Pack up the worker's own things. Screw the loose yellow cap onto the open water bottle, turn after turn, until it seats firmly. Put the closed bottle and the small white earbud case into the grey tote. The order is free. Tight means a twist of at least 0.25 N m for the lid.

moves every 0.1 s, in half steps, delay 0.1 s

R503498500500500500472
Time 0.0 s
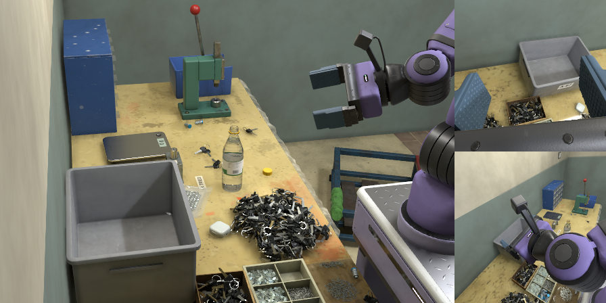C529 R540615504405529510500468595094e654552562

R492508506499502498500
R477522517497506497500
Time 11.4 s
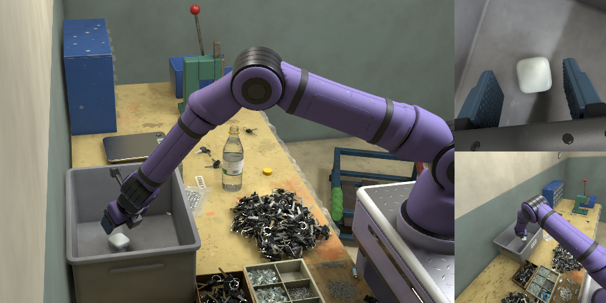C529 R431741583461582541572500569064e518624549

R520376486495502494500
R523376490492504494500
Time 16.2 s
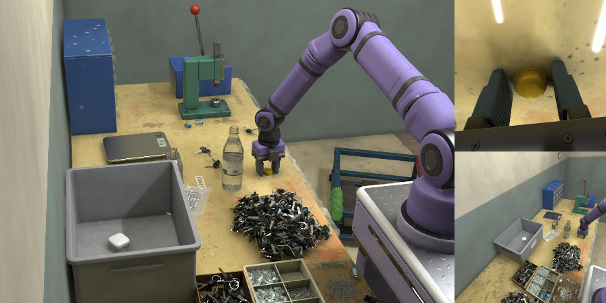C529 R535763686500600500594500535031e585629648

R502496499500500500490
R502494499500500500490
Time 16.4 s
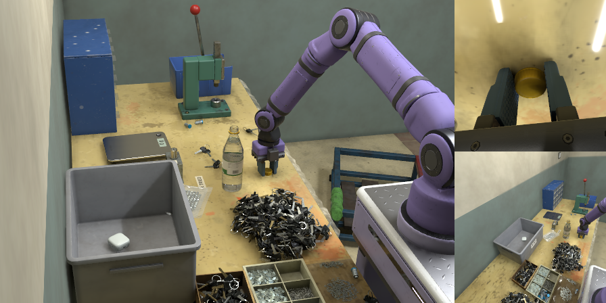C529 R535763686501600500594499535030e585629648

R502474499500500500490
R502450499
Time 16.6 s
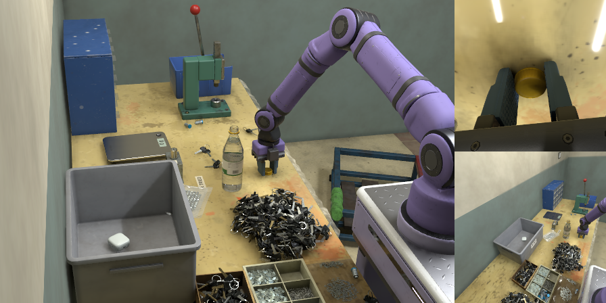C529 R535761685501600500594499535030e585628648

R503422500
R503400500
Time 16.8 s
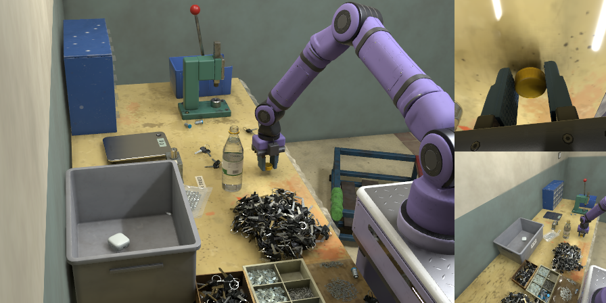C529 R535756685501600500594499535030e586625647

R502388499498496501500
R502386499498490501500
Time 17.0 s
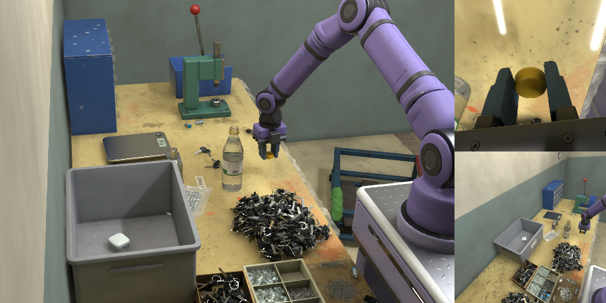C529 R535744686500600500593500536030e588618645

R502388499500488500500
R502390499500488500500
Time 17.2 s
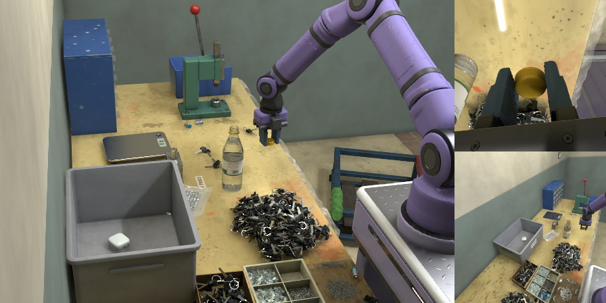C529 R535729686500600500591500541030e594606641

R495390494500488500500
R487392488500490500500
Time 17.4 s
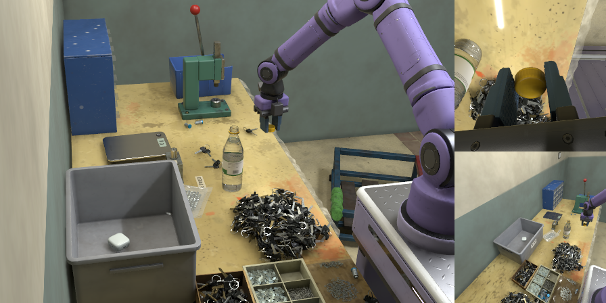C529 R535720685500600500590500544030e596602639

R466404469500490500500
R447424453498488501500
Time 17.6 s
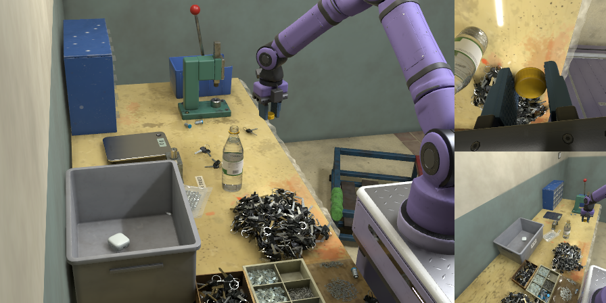C529 R533709683500600501588500547030e598596635

R428456440498488501500
R422484433500488500500
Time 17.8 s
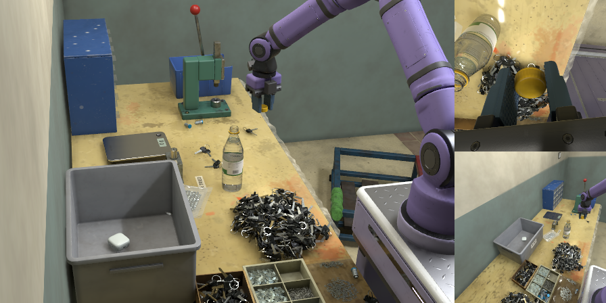C529 R524701676500600500585500552030e595591630

R422500433500488500500
R428504438500490500500
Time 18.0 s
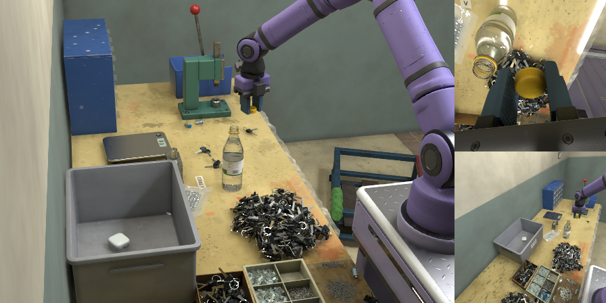C529 R517701670500600500583500556030e592591629

R447510453500494500500
R470514471500496500500
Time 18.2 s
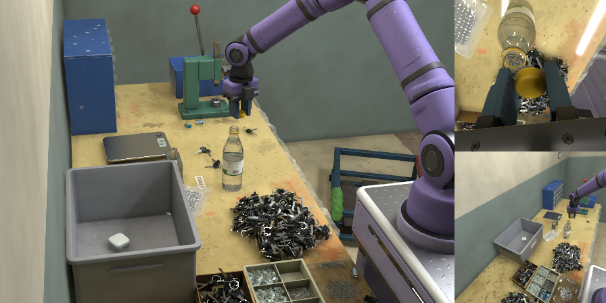C529 R508703663500600500581500559030e584592626

R488510486
R499502496
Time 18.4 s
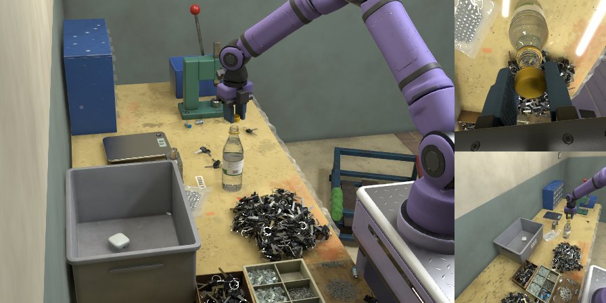C529 R506704662501600500581500559030e583593626

hold
hold
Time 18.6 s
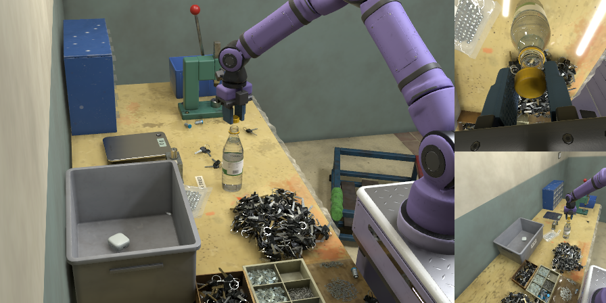C529 R506704661500600500581500559030e582593626

R503512500
R504524502
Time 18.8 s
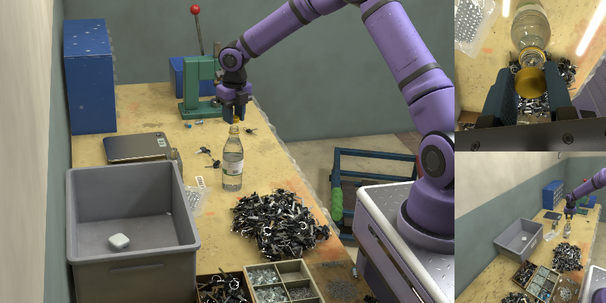C529 R506705661500600500581500559030e582593626

R504526502
R504522499
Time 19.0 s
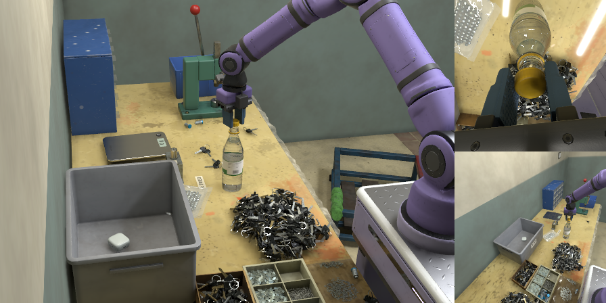C529 R506708662500600500581500559030e582595627

R503520497
R502514499501504502500
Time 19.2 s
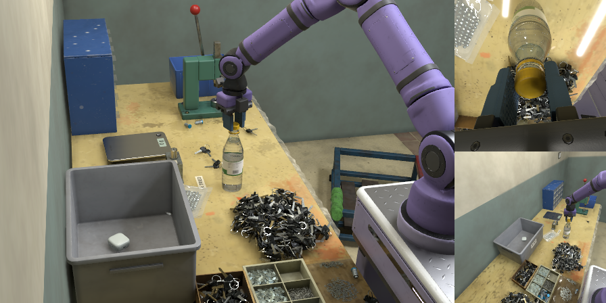C529 R506711662500600500581500559030e581596628

R502508499501530502500
R503512497501560502500
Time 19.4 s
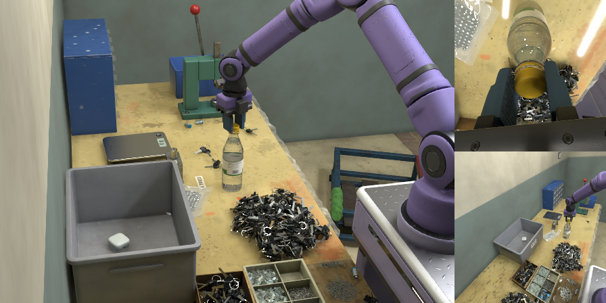C529 R506711662500600500583500556030e580597628

R503512497501586502500
R503512497503606500500
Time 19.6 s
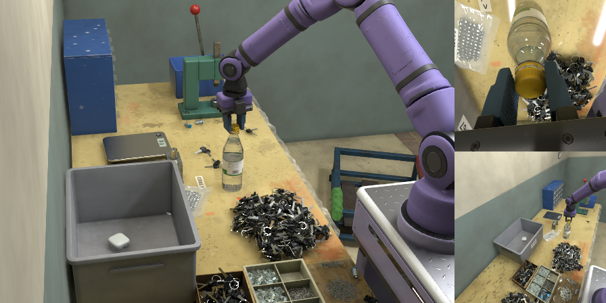C529 R506712662500600500597500522030e577595625

R503512497503614500500
R503512497503618500500
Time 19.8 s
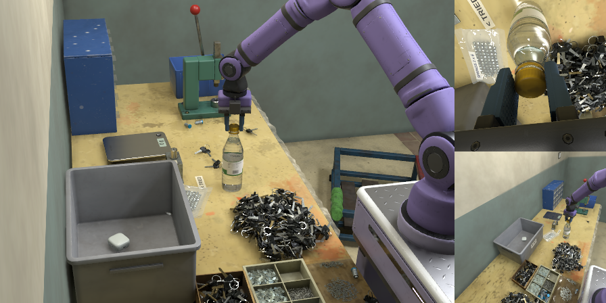C529 R506712662500600500600500491030e575594623

R503512497503616500500
R502512499503616500500
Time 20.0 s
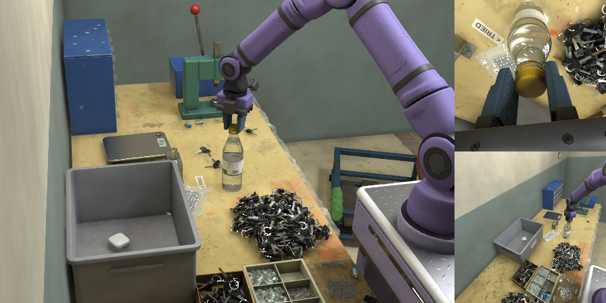C529 R507712662500600499586500450030e572593619

R502512499502616499500
R503512497503616497500
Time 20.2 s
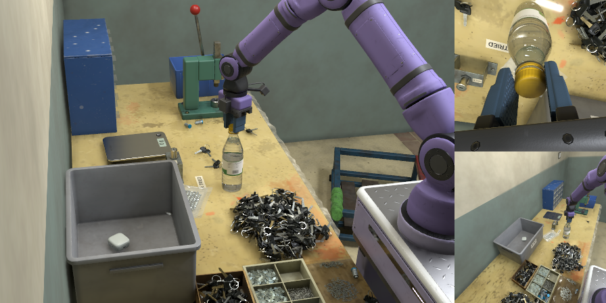C529 R507712662500600499557499418030e568592615

R503512497504618499500
R503512497504618499500
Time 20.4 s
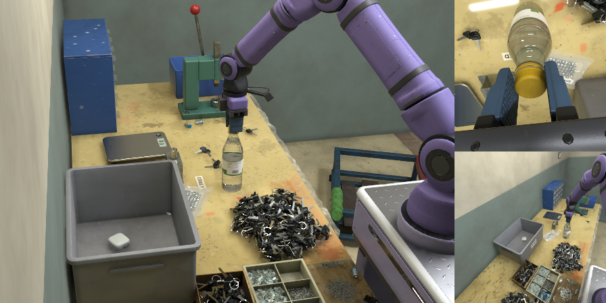C529 R506712662500600499517499401030e564592611

R502512499503616497500
R502512499503616497500
